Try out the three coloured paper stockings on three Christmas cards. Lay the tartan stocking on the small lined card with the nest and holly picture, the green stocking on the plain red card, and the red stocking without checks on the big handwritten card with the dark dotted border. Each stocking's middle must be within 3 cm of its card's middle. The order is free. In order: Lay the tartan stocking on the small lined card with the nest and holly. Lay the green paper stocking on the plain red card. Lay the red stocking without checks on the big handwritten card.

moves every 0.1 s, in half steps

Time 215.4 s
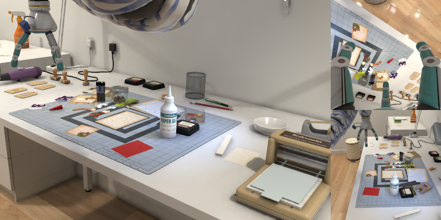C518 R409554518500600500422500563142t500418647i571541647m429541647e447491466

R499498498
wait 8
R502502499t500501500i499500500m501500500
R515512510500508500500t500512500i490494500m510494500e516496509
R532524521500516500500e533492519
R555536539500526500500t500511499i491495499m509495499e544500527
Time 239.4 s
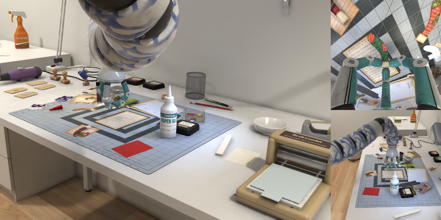C518 R458594534500600500520500598016t500483633i514509633m488507633e465525468

R530494437e471532441
R530496429e460534438
R534496427e459526440
R534498420499500498500e455514433
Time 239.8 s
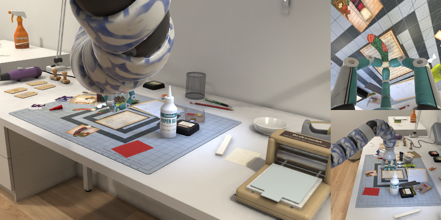C518 R463593523499600501520499598016t500483633i514509633m488507633e459530458

R540496413e452504431
R541496403499500498500
R546492396501500497500
R549496388501500497500
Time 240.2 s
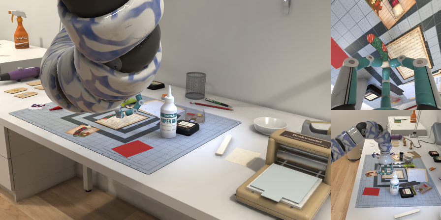C518 R471592508499600502520498598016t500483633i514509633m488507633e449532445

R554500380501500497500
R555506382
R552514389496500497500e470504448
R543518402
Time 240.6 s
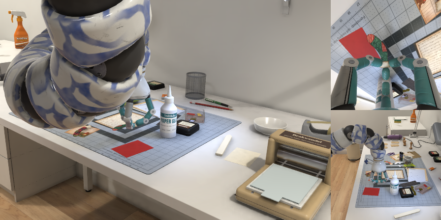C518 R480593487499600503521497598016t500483633i514509633m488507633e442533434

R535516422494498497500
R525520446
R512528471
R503534489
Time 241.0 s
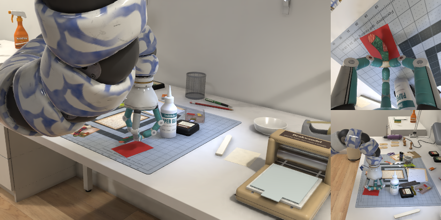C518 R485597476499600501520500598016t500483633i514509633m488507633e441535429

R499534498
R500524500
R498512501
hold
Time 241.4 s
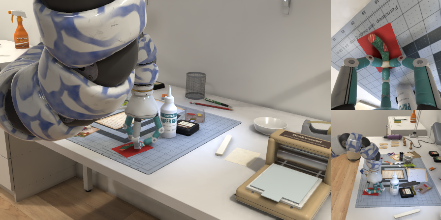C518 R485602476500600500520500598016t500483633i514509633m488507633e442538428

hold
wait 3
Rt500500499i500500499m499500500
Rt500498500i503501500m496502500
Rt500496500i504502500m494503500
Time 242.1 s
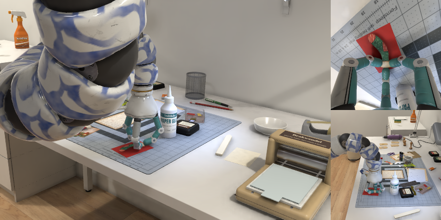C518 R485602476500600500520500598017t500483633i514509632m487507633e441538428

Rt500496500i504502500
hold
Rm498501500
hold
Rt500497500i503502500m497502500
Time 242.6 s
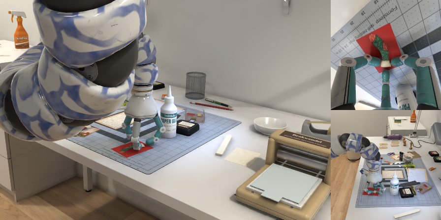C518 R485602476500600500520500598027t500479632i518511633m481510633e441538428

R499488498
R498474501t500496500i504502500m497502500
R489458513503500501500t500490503i513507507m487507507
R475450529504500500500t500485510i516509512m484509512
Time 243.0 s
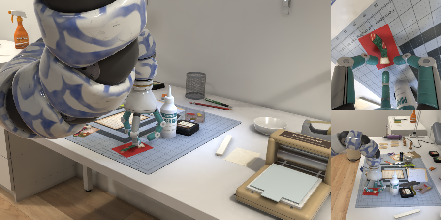C518 R484598477500600501520499598044t500471634i526515636m474515636e441536428

R458442549507496501500t500481513
R445440568510492502500i510506508m490506508
R433450583510488502500
R426466592507486501500
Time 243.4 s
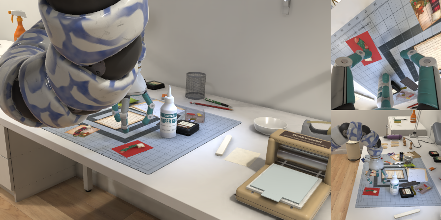C518 R475589489499600506515494599075t500455647i539523646m461523646e438530432

R423482598505486502500e506492540
R421494599505486502500t500499500e512504544
R421500599508484502500
R421502599510484502500
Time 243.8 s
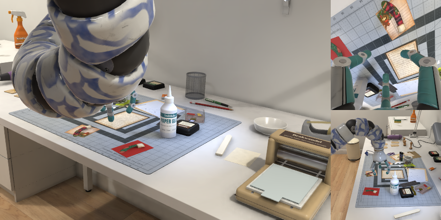C518 R462587507499600508506492599076t500454646i540523647m460523647e440529440

R421500599511484503500e524506549
R419502598510486502500
R422500596510486502500
R426498594510486502500
